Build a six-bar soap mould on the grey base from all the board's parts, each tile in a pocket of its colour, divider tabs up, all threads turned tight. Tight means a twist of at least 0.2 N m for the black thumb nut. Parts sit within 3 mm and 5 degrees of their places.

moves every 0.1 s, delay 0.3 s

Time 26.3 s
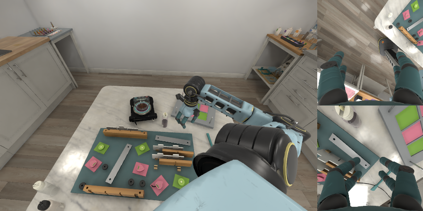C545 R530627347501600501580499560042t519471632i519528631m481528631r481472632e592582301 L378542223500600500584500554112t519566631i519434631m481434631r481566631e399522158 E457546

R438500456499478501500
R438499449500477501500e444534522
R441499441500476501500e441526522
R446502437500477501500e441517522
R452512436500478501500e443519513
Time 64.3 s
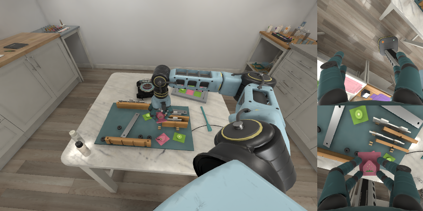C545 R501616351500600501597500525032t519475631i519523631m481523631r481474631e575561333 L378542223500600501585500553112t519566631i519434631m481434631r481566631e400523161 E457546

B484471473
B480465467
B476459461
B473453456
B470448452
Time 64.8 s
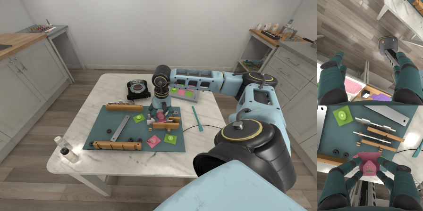C545 R502617350500600500597500525032t519475631i519523631m481523631r481474631e577560330 L379542222500600500585500553112t519566631i519434631m481434631r481566631e401523158 E457546

B468445448
B466443446
B465442444
B465441444
B466441444
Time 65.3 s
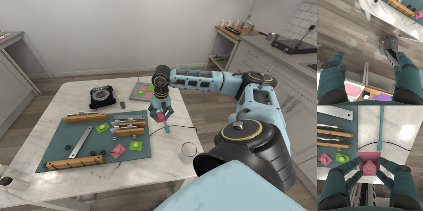C545 R501617350500600500597500525032t519475631i519523631m481523631r481474631e576560330 L378542222500600500585500553112t519566631i519434631m481434631r481566631e400523157 E457546

B466442445
B467444447
B469447451
B472452455
B475457459
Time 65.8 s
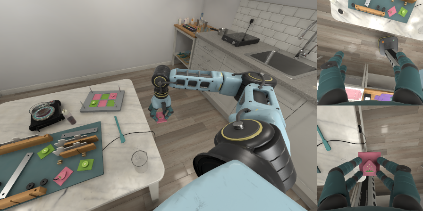C545 R501617350500600500597500525032t519475631i519523631m481523631r481474631e575561330 L378542222500600500585500553112t519566631i519434631m481434631r481566631e399523157 E457546

B479462464
B483468470
B487476477
B491483484
B495491492
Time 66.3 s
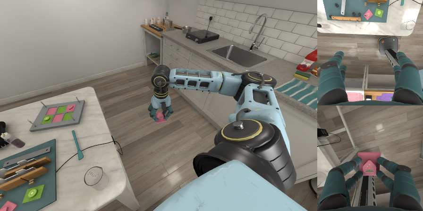C545 R500617350500600500597500525032t519475631i519523631m481523631r481474631e573561330 L378542222500600500585500553112t519566631i519434631m481434631r481566631e398523158 E457546

hold
hold
hold
hold
hold
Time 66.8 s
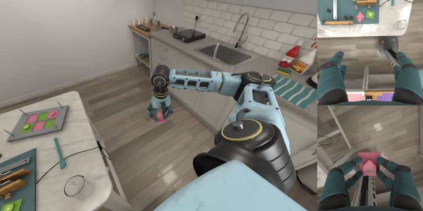C545 R500617350500600500597500525032t519475631i519523631m481523631r481474631e573561330 L377542222500600500585500553112t519566631i519434631m481434631r481566631e398523158 E457546

hold
B500499503
B500496508
B501492513
B501488519
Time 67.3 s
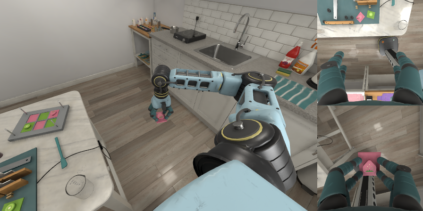C545 R501617350500600500597500525032t519475631i519523631m481523631r481474631e574561330 L378542222500600500585500553112t519566631i519434631m481434631r481566631e399523158 E457546

B501485525
B502483530
B502480536
B503476541
B503473546
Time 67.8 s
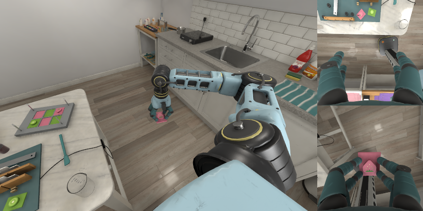C545 R501617350500600500597500525032t519475631i519523631m481523631r481474631e575561330 L378542222500600500585500553112t519566631i519434631m481434631r481566631e400523158 E457546

B504471551
B504469555
B504466559
B504463564
B505461568
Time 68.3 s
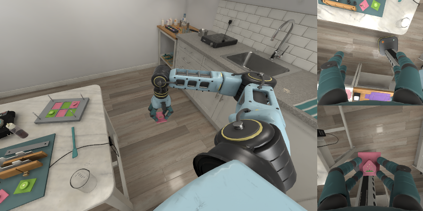C545 R501617350500600500597500525032t519475631i519523631m481523631r481474631e575561331 L378542222500600500585500553112t519566631i519434631m481434631r481566631e399523158 E457546

B506460571
B506458574
B506456576
B507455579
B507454581
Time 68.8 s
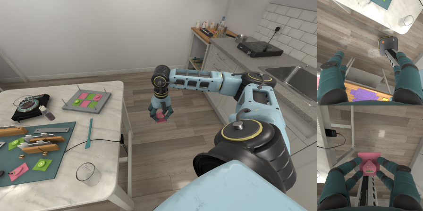C545 R500617351500600500597500525032t519475631i519523631m481523631r481474631e574561331 L378542223500600500585500553112t519566631i519434631m481434631r481566631e399523158 E457546

B507453582
B507452583
B507451585
B507451585
B508452585
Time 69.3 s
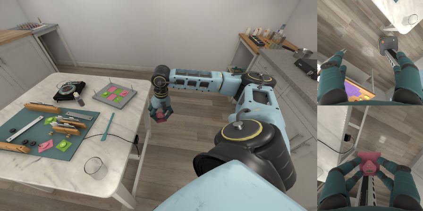C545 R500617351500600500597500525032t519475631i519523631m481523631r481474631e574561331 L378542223500600500585500553112t519566631i519434631m481434631r481566631e399523158 E457546

B508452584
B507452584
B507453582
B507454581
B506455579
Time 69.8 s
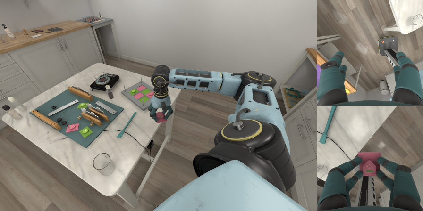C545 R500617351500600500597500525032t519475631i519523631m481523631r481474631e574561331 L378542223500600500585500553112t519566631i519434631m481434631r481566631e399523158 E457546

B506456577
B506458573
B506460570
B505462567
B505463564
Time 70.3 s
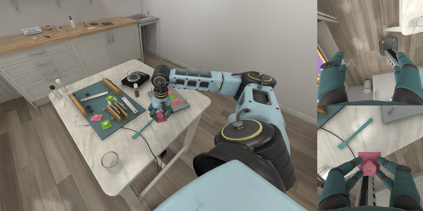C545 R500617350500600500597500525032t519475631i519523631m481523631r481474631e574561330 L378542223500600500585500553112t519566631i519434631m481434631r481566631e399523158 E457546

B504466560
B504468556
B504471551
B503474546
B502477540
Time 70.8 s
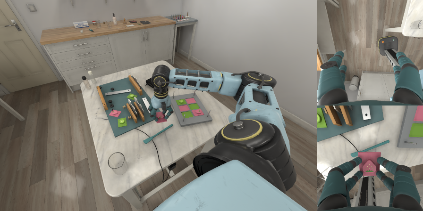C545 R500617350500600500597500525032t519475631i519523631m481523631r481474631e574561330 L378542222500600500585500553112t519566631i519434631m481434631r481566631e399523158 E457546

B502479535
B502482530
B501486525
B501489519
B501492514
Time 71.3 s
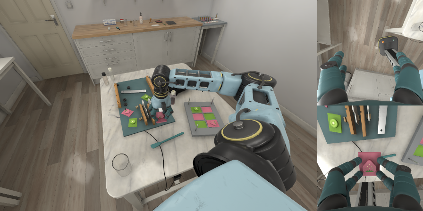C545 R501617350500600500597500525032t519475631i519523631m481523631r481474631e574561330 L378542222500600500585500553112t519566631i519434631m481434631r481566631e399523158 E457546

B501496508
hold
hold
hold
hold
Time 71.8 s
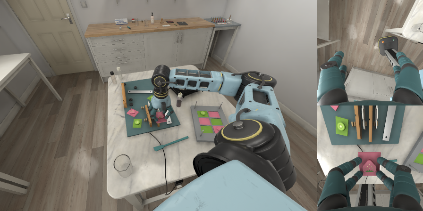C545 R500617350500600500597500525032t519475631i519523631m481523631r481474631e574561330 L378542222500600500585500553112t519566631i519434631m481434631r481566631e399523158 E457546

hold
hold
hold
hold
R504491500500502500500
